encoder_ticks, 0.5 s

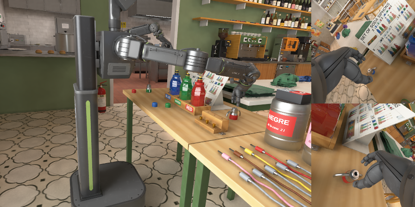R joints 81 47 -89 46 125 -67 -73, 623 -362 841, 0 -1 -100, 48 88 -1, 57, tips 13 4 104, 20 74 106, 6 74 105, -8 33 53, -18 33 48. L joints 120 69 -99 109 91 -70 25, 513 281 1062, 0 0 -100, -95 30 0, 50, tips 13 -8 105, 20 -70 105, 5 -71 105, -8 -34 55, -18 -33 50. Torso joints 637. Base. Camera -217 -1160 1123, 40 87 -28, 91 -40 5
2971,2585,1034,2568,3466,1286,1222,57,13,4,104,20,74,106,6,74,105,-8,33,53,-18,33,48,3408,2831,925,3287,3086,1247,2330,50,13,-8,105,20,-70,105,5,-71,105,-8,-34,55,-18,-33,50,637,0,0,2048

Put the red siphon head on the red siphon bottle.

3013,2696,955,2821,3298,1523,1680,58,13,4,104,20,74,106,6,74,105,-8,34,55,-18,33,49,3408,2831,925,3287,3086,1246,2330,50,12,-9,105,20,-71,105,6,-70,106,-8,-34,55,-17,-32,49,637,0,0,2048
